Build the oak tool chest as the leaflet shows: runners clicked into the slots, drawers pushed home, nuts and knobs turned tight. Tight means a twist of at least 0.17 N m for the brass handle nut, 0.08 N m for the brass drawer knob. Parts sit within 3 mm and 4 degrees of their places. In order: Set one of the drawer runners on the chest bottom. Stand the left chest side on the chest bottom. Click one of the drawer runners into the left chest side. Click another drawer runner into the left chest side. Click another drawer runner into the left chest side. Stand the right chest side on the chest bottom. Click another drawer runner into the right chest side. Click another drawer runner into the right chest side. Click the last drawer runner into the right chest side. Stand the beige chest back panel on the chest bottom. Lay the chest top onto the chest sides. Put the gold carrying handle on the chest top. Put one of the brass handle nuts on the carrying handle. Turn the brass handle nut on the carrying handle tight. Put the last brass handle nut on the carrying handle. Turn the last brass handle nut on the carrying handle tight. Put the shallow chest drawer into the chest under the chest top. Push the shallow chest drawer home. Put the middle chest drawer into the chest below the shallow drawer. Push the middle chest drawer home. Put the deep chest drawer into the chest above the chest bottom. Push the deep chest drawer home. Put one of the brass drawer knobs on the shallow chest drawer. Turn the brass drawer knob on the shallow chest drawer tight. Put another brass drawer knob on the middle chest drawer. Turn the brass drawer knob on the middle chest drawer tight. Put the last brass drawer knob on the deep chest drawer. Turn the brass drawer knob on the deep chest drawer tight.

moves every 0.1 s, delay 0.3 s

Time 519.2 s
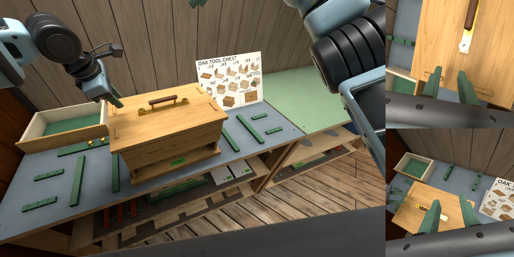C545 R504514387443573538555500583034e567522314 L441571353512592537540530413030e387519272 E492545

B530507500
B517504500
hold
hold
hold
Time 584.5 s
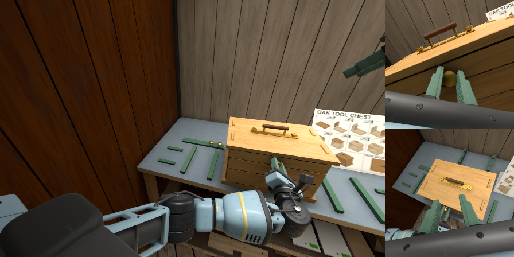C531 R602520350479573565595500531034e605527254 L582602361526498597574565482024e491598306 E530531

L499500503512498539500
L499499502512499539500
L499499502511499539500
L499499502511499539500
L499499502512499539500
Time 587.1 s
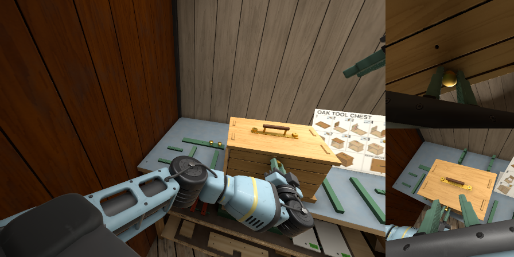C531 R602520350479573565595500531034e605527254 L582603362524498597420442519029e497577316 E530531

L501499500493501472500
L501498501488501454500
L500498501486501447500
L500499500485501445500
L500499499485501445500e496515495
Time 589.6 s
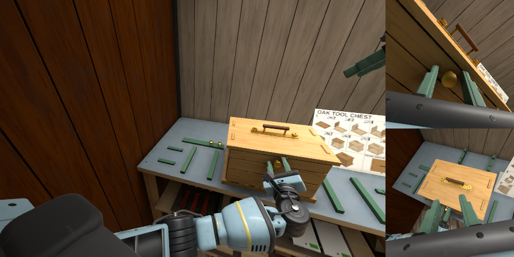C531 R602520350479573565595500531034e605527254 L582602361525498597574435480042e492607296 E530531

hold
L499500500
L499501499501499500460
L499501499501499500460
L500500500500500500460
L500500500500500500472
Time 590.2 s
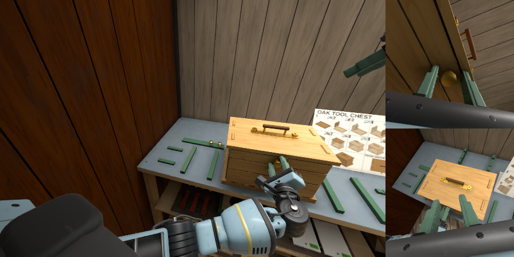C531 R602520350479573565595500531034e605527254 L582602361525498597555418484042e492608294 E530531

hold
L500501501
hold
L500501502
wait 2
L500500502500500501500
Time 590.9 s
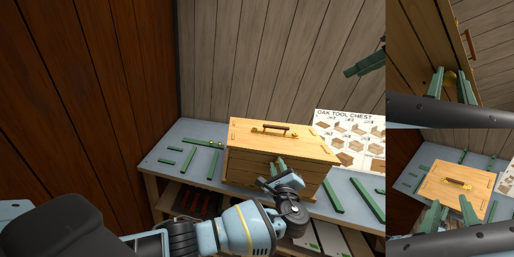C531 R602520350479573565595500531034e605527254 L582602361525497597555418484024e492608294 E530531

L500500501503500512500
L500501501507499527500
L500501501510499536500
L500501502510499539500
L500501502510499539500
L500501501511499539500
L500502501511498539500
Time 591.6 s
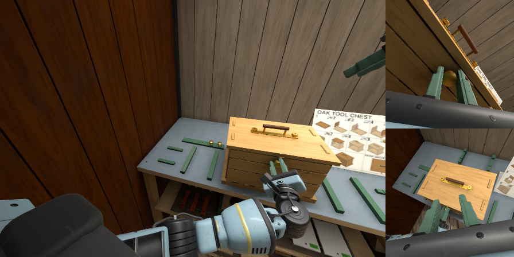C531 R602520350479573565595500531034e605527254 L582602361525497597579443478024e492607295 E530531

L500502501510498539500
L499501502510499539500
L499501501510499539500
L499501501511499538500
L500501501511499538500
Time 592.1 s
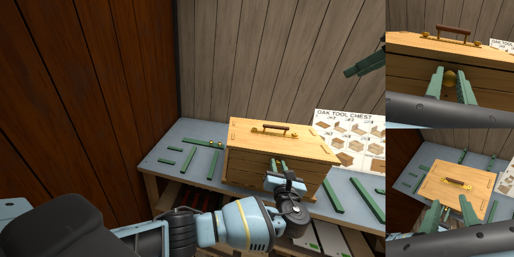C531 R602520350479573565595500531034e605527254 L582602361525497597596515476024e492605299 E530531

L500500501511498539500
L499500501510498539500
L499500502511499538500
L500500501510499536500
L500499501507499526500
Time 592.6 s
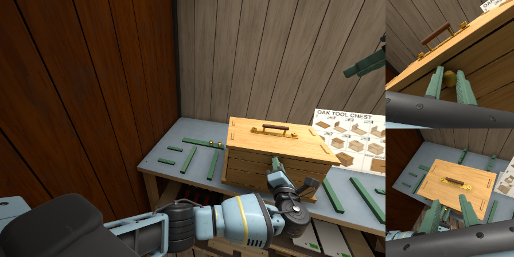C531 R602520350479573565595500531034e605527254 L582602361526497597560579486024e491602302 E530531

L500499501505500517500
L500499501504500513500
L500499501504500512500
L500499502504500512500
L500499501504500512500
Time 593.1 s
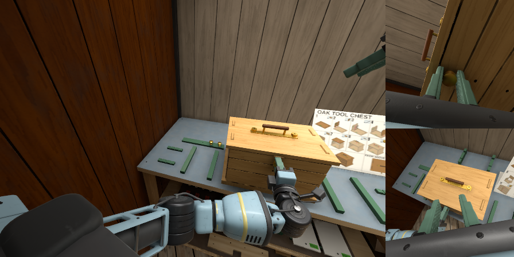C531 R602520350479573565595500531034e605527254 L582603361526499597508600499024e491599305 E530531

L500499501504500512500
L500499501505499516500
L500498501508499525500
L500498501510500534500
L500498501511500537500
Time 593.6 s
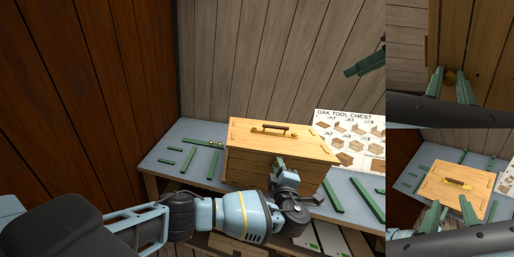C531 R602519350479573565595500531034e605527254 L582603361526499597484599505024e491598307 E530531

L500499501511499538500
L500498501511499538500
L500498501511500538500
L500498500511500539500
L500499500511499539500
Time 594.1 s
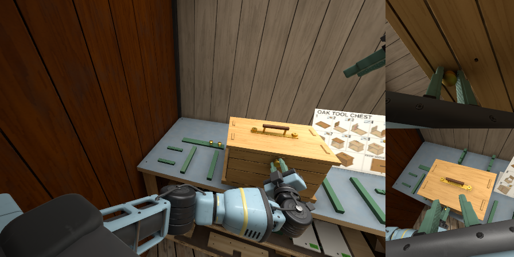C531 R602520350479573565595500531034e605527254 L582603361525500597430569518024e492594309 E530531

L501499500511499538500
L501499500511500538500
L501499500511500538500
L501499500511500538500
L502499500509499534500
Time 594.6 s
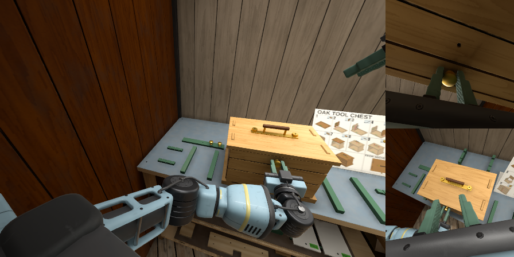C531 R602520350479573565595500531034e605527254 L582603362524500597403501524024e493589312 E530531

L502499500505499519500
L501499500502500506500
hold
hold
L500500500500500500518
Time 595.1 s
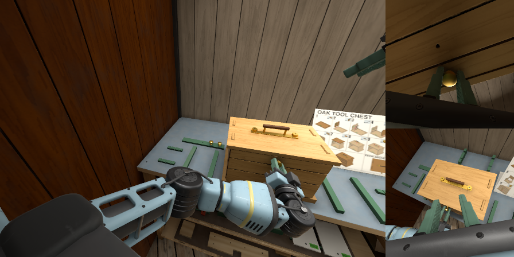C531 R602520350479573565595500531034e605527254 L582603362523499597420442519024e495584314 E530531

hold
hold
hold
L500500500499501493500
L501499500494501472500
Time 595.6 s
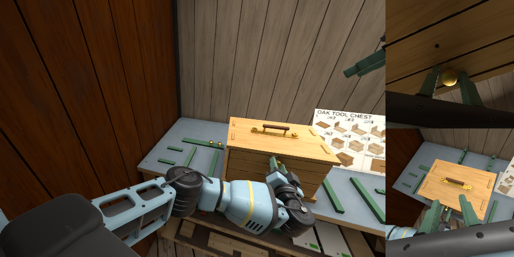C531 R602520350479573565595500531034e605527254 L582602362523499597421442518042e495584314 E530531

L501499500489502453500
L501499500486502445500
L500499500485501444500
L500500500485501445500e498513492
L500500500485501445500
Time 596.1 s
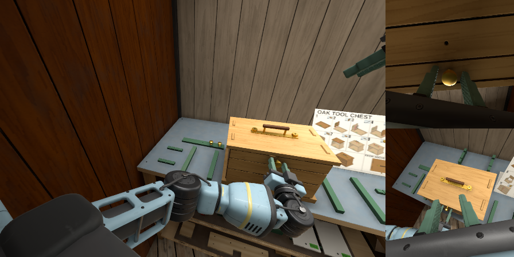C531 R602520350479573565595500531034e605527254 L582602362525498597406477523042e494587313 E530531

L499499500485501445500
L499501500485501445500
L499500500485500446500
L500500500485501446500e500510491
L500500500485501445500
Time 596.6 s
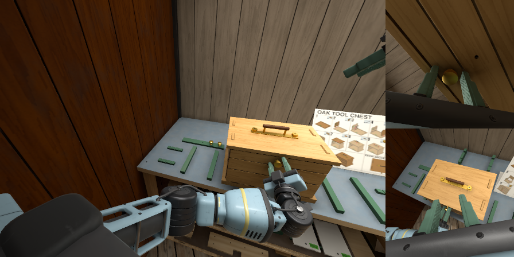C531 R602520350479573565595500531034e605527254 L582602362525498597436575518042e492596308 E530531

L500500500485501445500
L500500500485501445500
L500500500485501445500e501508491
L500500500485501446500
L500500500485501446500
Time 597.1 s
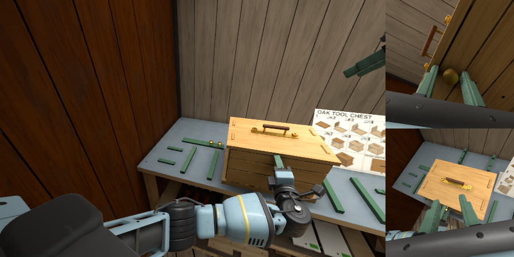C531 R602520350479573565595500531034e605527254 L582603361524498597533594493042e492602302 E530531

L500500500486501445500
L500500499486501445500e501505490
L499500500485501445500
L500499500485501444500
L500501500485501445500
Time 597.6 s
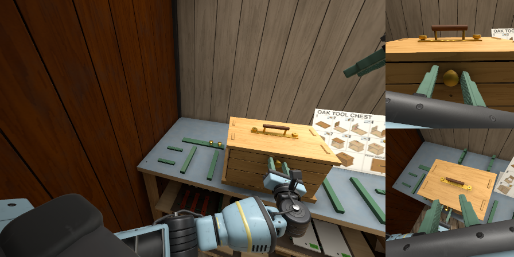C531 R602519350479573565595500531034e605527254 L582602361525498597596515476042e493607295 E530531

L500500500487501452500
L500500500493501473500
hold
L499500500500500499500
hold
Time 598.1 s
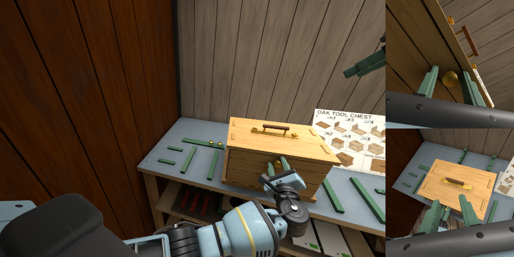C531 R602520350479573565595500531034e605527254 L582603361525499597561423483042e494609290 E530531

hold
L500501500500500501460
L500501500500500500460
L500500500500500500460
hold
hold
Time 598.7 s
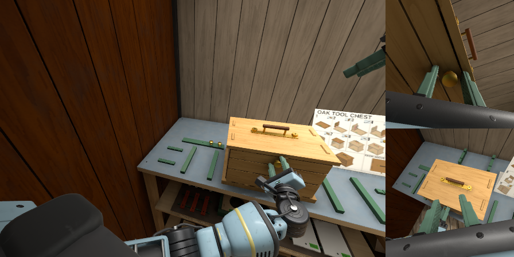C531 R602520350479573565595500531034e605527254 L582603361525498597555418484040e494610290 E530531

L500501501
L500501502
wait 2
L500500502
L500500502501500505500
L500500502505499519500
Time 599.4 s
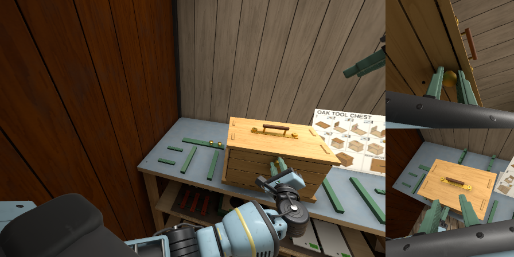C531 R602520350479573565595500531034e605527254 L582603361525498597555418484024e494610290 E530531

L500501502509499533500
L500501502510499538500
L500501502510499539500
L500501502511499540500
L500501502511499540500
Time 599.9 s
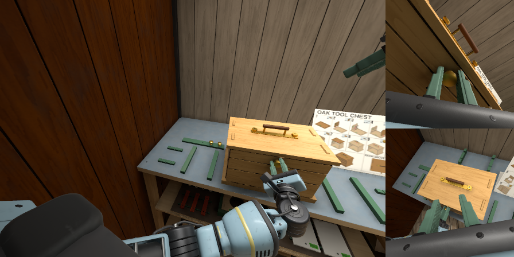C531 R602520350479573565595500531034e605527254 L582603361525498597579442478024e494609291 E530531

L500501502511499539500
L499501502510498539500
L499501502510498539500
L500500502511499539500
L500500502511499540500
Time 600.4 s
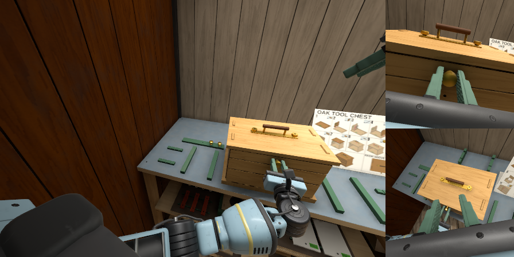C531 R602520350479573565595500531034e605527254 L583602361526498597596514475024e493608294 E530531

L500500502511499540500
L499500502511499539500
L499500502511499539500
L500499502511498539500
L500499502511499539500
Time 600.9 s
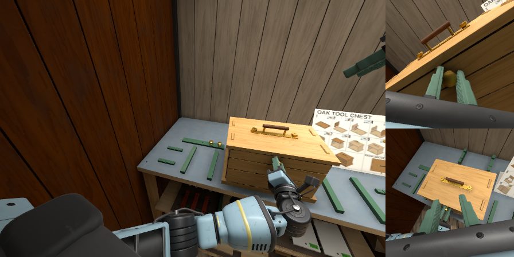C531 R602520350479573565595500531034e605527254 L583603361525498597561578485024e493605297 E530531

L500499501511499539500
L500499502511499539500
L500499502511499539500
L499498502511500539500
L500498501511500539500
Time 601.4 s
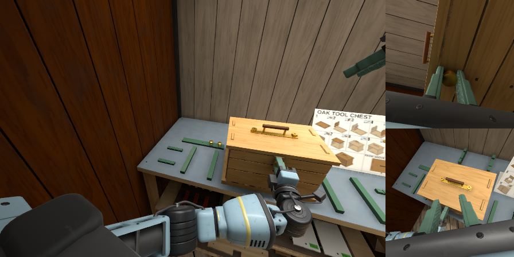C531 R602520350479573565595500531034e605527254 L583603361525499597492600503024e492603301 E530531

L500498501511500538500
L500498501511500538500
L500498501512499539500
L501498501512499539500
L501498501511500538500
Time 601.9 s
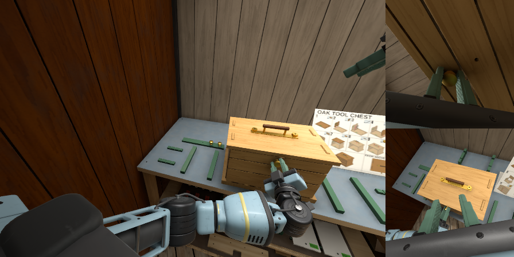C531 R602520350479573565595500531034e605527254 L582603362525500597428567519024e492599304 E530531

L501498501511500539500
L501498500511500539500
L502498500511499538500
L502498501511499538500
L502498501510500536500
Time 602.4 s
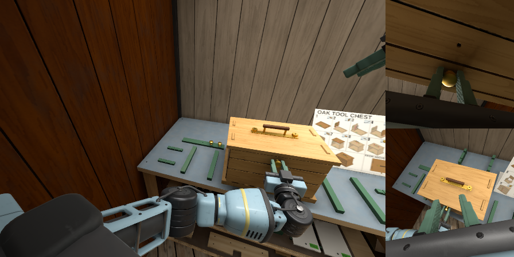C531 R602520350479573565595500531034e605527254 L582603362524499597403497524024e493595308 E530531

L501499501506500522500
L501499501503500508500
hold
hold
L500500500500500500519
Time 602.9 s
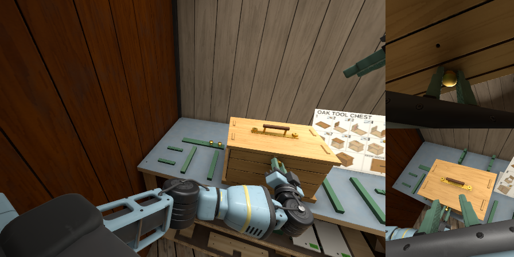C531 R602520350479573565595500531034e605527254 L582603362524499597420443519023e493591311 E530531

hold
hold
hold
L501499500497500487500
L501498500491501465500
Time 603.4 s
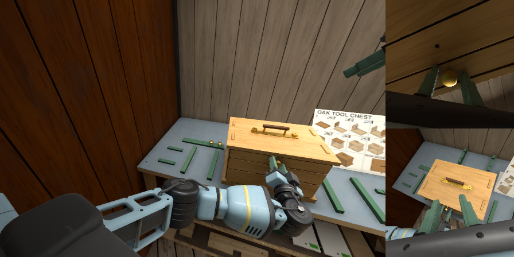C531 R602520350479573565595500531034e605527254 L582603362524498597421442519042e493591311 E530531

L501499500487502450500
L500499500486501446500
L500500500485501445500
L500500500485501445500
L500500500485501445500e500509491
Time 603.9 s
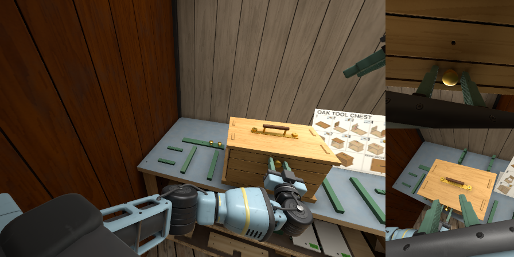C531 R602520350479573565595500531034e605527254 L583602362525498597403495525042e493594309 E530531

L500499500485501445500
L498495501486500444500
L495496501486500444500
L495496501486500445500
L496496502485500444500
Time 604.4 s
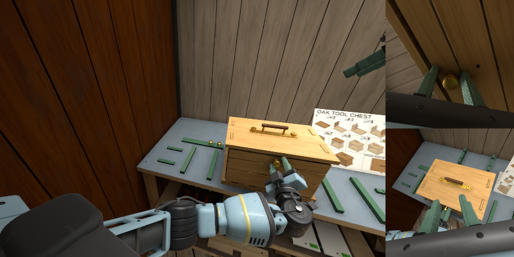C531 R602520350479573565595500531034e604527254 L583603361525499597450585514042e492601303 E530531

L498496502485500444500e501505492
L499501501485500445500e502505492
L499501501485501445500
L499501501485501445500
L499499501485501445500
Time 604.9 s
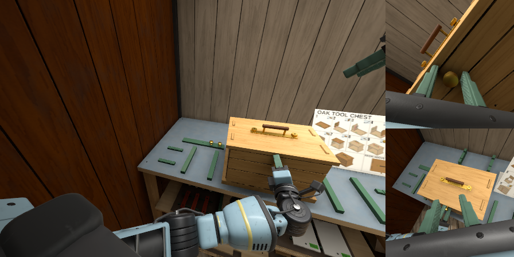C531 R602520350479573565595500531034e605527254 L583602362525498597549587489042e493605297 E530531

L499500501485501445500
L501499500486501445500e502503493
L501499499486501445500
L500500499486501446500e501501496
L500500499486501448500e499499501
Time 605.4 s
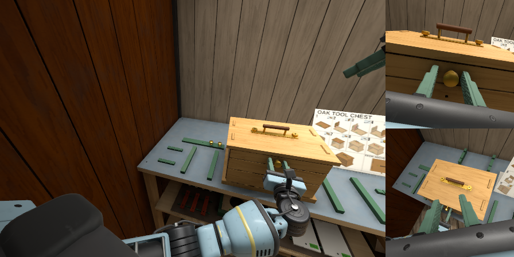C531 R602520350479573565595500531034e605527254 L582602361525498597597498475042e494609291 E530531

L500497500489501457500
L497494501495500476500
L494492502499499491500
hold
hold
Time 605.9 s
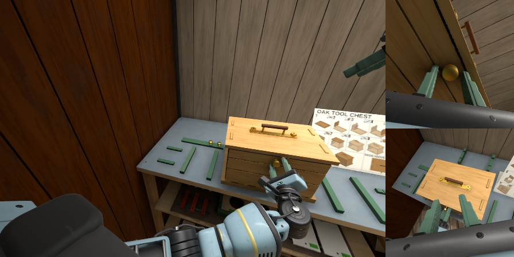C531 R602520350479573565595500531034e604527254 L583604361526499597558420484042e494609289 E530531

L495496502
L492499502502499499500
L491499502502498500460
L495499501501499500460
L499498500500500500460
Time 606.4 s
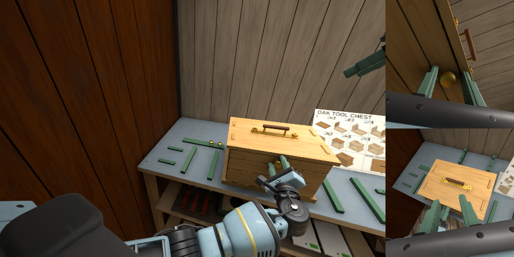C531 R602520350479573565595500531034e605527254 L582602362525498597555418484042e494609289 E530531

hold
hold
L499501501
L499501502
L500501502
hold
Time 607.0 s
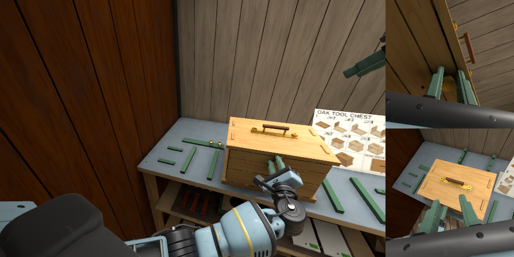C531 R602520350479573565595500531034e605527254 L580601362524496597555418483023e493611290 E530531

hold
L500501503502499506500
L500500502506499521500
L500501502509499534500
L500502502510499538500
L499503502510499540500
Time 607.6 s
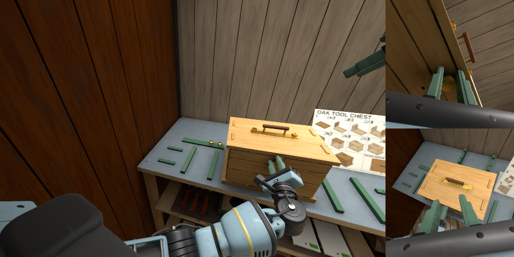C531 R602520350479573565595500531034e605527254 L580601362524496597561423482023e493610290 E530531

L499503502510498540500
L499503502511498540500
L498503503511498540500
L498503503510498540500
L498502504510497540500
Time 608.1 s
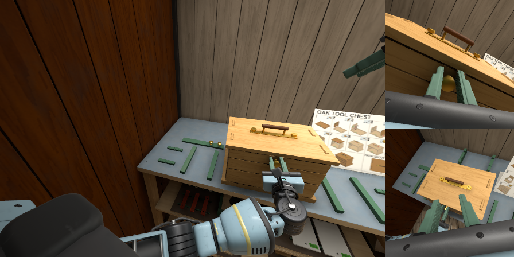C531 R602520350479573565595500531034e605527254 L581600362526495596595484474023e492609293 E530531

L497501504511497540500
L496500504511498540500
L496500505511498540500
L496499505512498540500
L496499504512498540500
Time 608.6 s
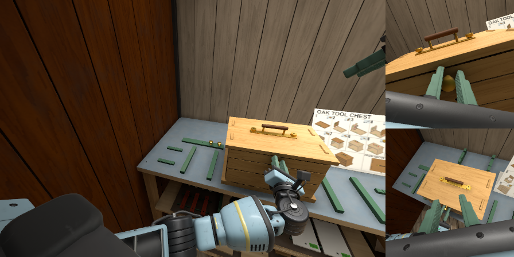C531 R602520350479573565595500531034e604527254 L583600361528497596580556479023e491607296 E530531

L497498504512498540500
L497497504512498539500
L498497504512498539500
L498496504513498539500
L499496503512499540500
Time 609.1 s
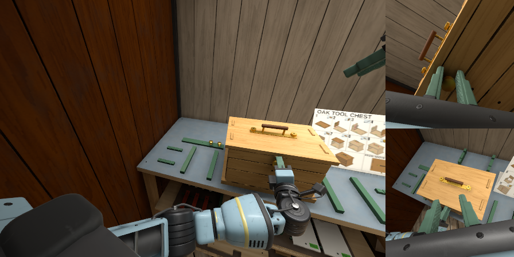C531 R602520350479573565595500531034e604527254 L584602361529500596520598494023e491604300 E530531

L500496503512499540500
L501496502513499540500
L501496501513500539500
L501496500512500539500
L501496500512500540500
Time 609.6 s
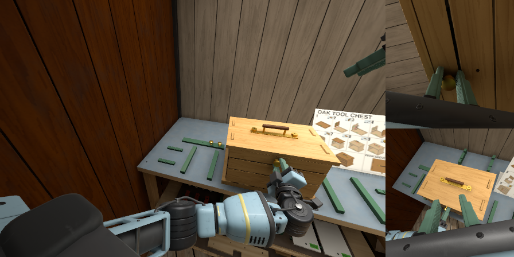C531 R602519350479573565595500531034e605527254 L584603361526502596450586512024e492601303 E530531

L501495500513500540500
L502494500513500540500
L502494499512500539500
L502495497512500538500
R500499498 L500499498500500498500
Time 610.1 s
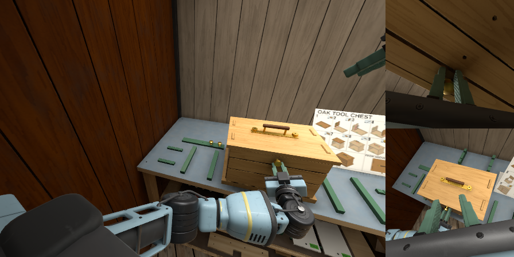C531 R602520350479573565595500531034e605527254 L583606361524503597406526522013e493597305 E530531

hold
hold
hold
L501493501
hold
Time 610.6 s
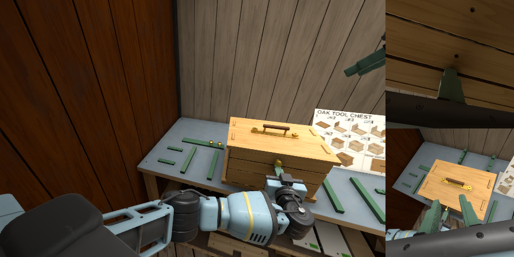C531 R602519350479573565595500531034e605527254 L583608361523504597403505522000e494596306 E530531

L501496499
L500499497
L498500490
L496500481500500500510
L495498480500500497500
L495496485500500492521
L495493491499500488500
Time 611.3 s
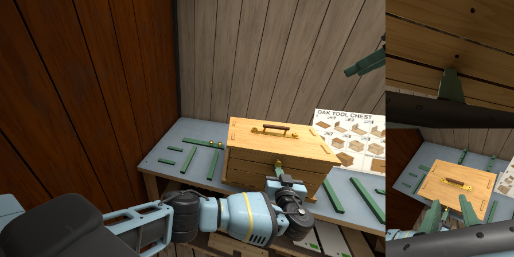C531 R602519350479573565595500531034e605527254 L583608360523503597403505523000e494597305 E530531

L496490494499501486513
L497489495499501485500
L497491495498500484507
L497493497498500486500
L498494498499500490500
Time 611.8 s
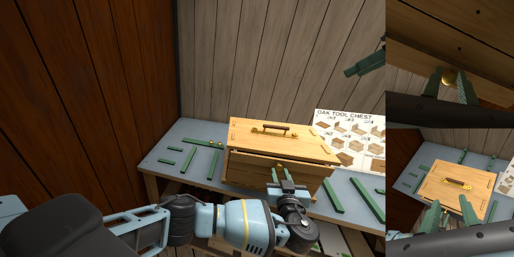C531 R602519350479573565595500531034e605527254 L581605353524500597405521524035e491600305 E530531

L499496499500500494500
hold
hold
hold
L500499500499500496500
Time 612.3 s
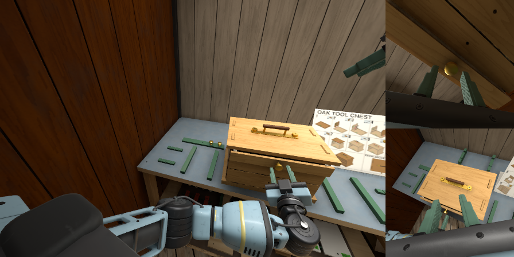C531 R602520350479573565595500531034e605527254 L580601351524497597412542523042e490602304 E530531

L500500502493500477500e501503497
L501501503487500456500
L501501504484500446500
L501500504485500445500
L500500504486500445500e501507489
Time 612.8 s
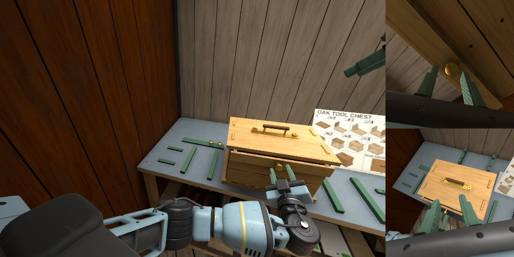C531 R602519350479573565595500531034e605527254 L580601352524498597425563520042e490602304 E530531

L500501504486501444500
L501501504486501444500
L501501504486500445500
L501500504486500444500
L501501504487501448500e502503492
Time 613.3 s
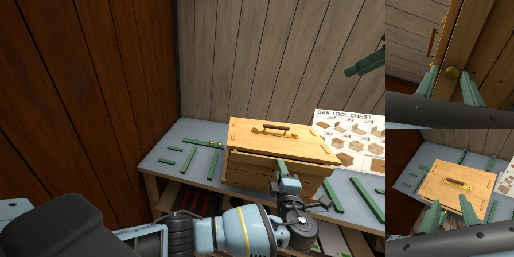C531 R602519350479573565595500531034e605527254 L580602354523499597519598497042e491607297 E530531

L501500502492501467500e501501497
hold
hold
hold
L500501500
